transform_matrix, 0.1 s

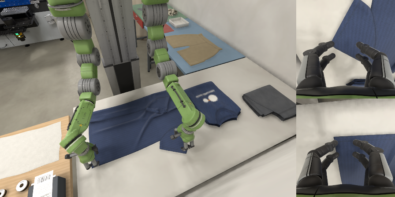R 503 -332 40, 0 0 -100, -100 5 0, 37, tips 18 -27 147, 18 26 147, -18 27 147, -18 -26 146. L 602 159 70, 0 0 -100, -100 0 0, 54, tips 18 34 147, 18 -36 147, -18 -36 147, -18 37 147. Base. Camera 804 -121 817, -59 22 -78, 37 93 -1
right matrix: -0.045 -0.999 0.000 0.503 -0.999 0.045 0.000 -0.332 0.000 0.000 -1.000 0.040; gripper: 0.037; thumb: 0.018 -0.027 0.147; index: 0.018 0.026 0.147; middle: -0.018 0.027 0.147; ring: -0.018 -0.026 0.146
left matrix: -0.002 -1.000 -0.002 0.602 -1.000 0.002 0.001 0.159 -0.001 0.002 -1.000 0.070; gripper: 0.054; thumb: 0.018 0.034 0.147; index: 0.018 -0.036 0.147; middle: -0.018 -0.036 0.147; ring: -0.018 0.037 0.147
base: 0.000 0.000 0.000

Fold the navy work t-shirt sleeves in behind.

right matrix: -0.028 -1.000 -0.002 0.507 -1.000 0.028 0.000 -0.331 0.000 0.002 -1.000 0.038; gripper: 0.031; thumb: 0.018 -0.025 0.147; index: 0.018 0.025 0.147; middle: -0.018 0.025 0.147; ring: -0.018 -0.025 0.147
left matrix: -0.003 -1.000 0.003 0.609 -1.000 0.003 0.001 0.158 -0.001 -0.003 -1.000 0.059; gripper: 0.046; thumb: 0.018 0.029 0.147; index: 0.018 -0.031 0.147; middle: -0.018 -0.031 0.147; ring: -0.018 0.032 0.147
